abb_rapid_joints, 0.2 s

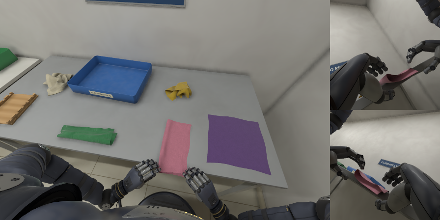R joints 31 41 -125 94 -114 -81 143, 262 -62 -1, 60 71 -38, 24 29 93, 48, tips 15 15 124, 21 79 125, 4 79 125, -13 79 122, -28 81 109. L joints 30 45 -123 95 -117 -80 145, 259 80 6, 60 -71 -37, -24 28 -93, 49, tips 15 -15 124, 21 -79 125, 4 -79 125, -13 -79 122, -28 -81 109. Torso joints 787. Base. Head 10 52. Camera 124 13 642, 60 11 -79, 17 -98 0
T_ROB_R: MoveAbsJ [31.3,41.5,-124.6,93.8,-114.1,-80.7,142.8], vmax, fine, tool0;
T_ROB_R: g_MoveTo 48.4;
T_ROB_R: Set_thumb [15.2,15.3,124.2];
T_ROB_R: Set_index [20.7,78.5,125.4];
T_ROB_R: Set_middle [4.0,78.9,125.4];
T_ROB_R: Set_ring [-12.5,79.4,121.8];
T_ROB_R: Set_little [-27.7,81.1,109.3];
T_ROB_L: MoveAbsJ [30.1,45.2,-122.6,95.0,-117.3,-80.4,144.8], vmax, fine, tool0;
T_ROB_L: g_MoveTo 49.0;
T_ROB_L: Set_thumb [14.6,-14.9,124.3];
T_ROB_L: Set_index [21.1,-78.8,125.3];
T_ROB_L: Set_middle [3.8,-79.1,125.4];
T_ROB_L: Set_ring [-13.0,-79.2,121.7];
T_ROB_L: Set_little [-28.0,-81.2,109.3];
Set_torso [787.5];
Set_base [0.0,0.0,0.0];
Set_head [10.0,52.1];

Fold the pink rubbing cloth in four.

T_ROB_R: MoveAbsJ [31.9,40.3,-123.6,94.0,-112.9,-79.1,142.3], vmax, fine, tool0;
T_ROB_R: g_MoveTo 41.8;
T_ROB_R: Set_thumb [15.2,21.3,124.2];
T_ROB_R: Set_index [20.7,74.5,125.4];
T_ROB_R: Set_middle [4.0,76.9,125.4];
T_ROB_R: Set_ring [-12.5,77.5,121.7];
T_ROB_R: Set_little [-27.7,79.6,109.4];
T_ROB_L: MoveAbsJ [30.9,44.5,-121.9,95.9,-116.3,-78.9,144.2], vmax, fine, tool0;
T_ROB_L: g_MoveTo 48.3;
T_ROB_L: Set_thumb [14.8,-15.3,124.3];
T_ROB_L: Set_index [21.1,-77.8,125.3];
T_ROB_L: Set_middle [3.8,-78.1,125.4];
T_ROB_L: Set_ring [-12.9,-79.0,121.7];
T_ROB_L: Set_little [-28.0,-81.4,109.3];
Set_head [10.1,52.1];
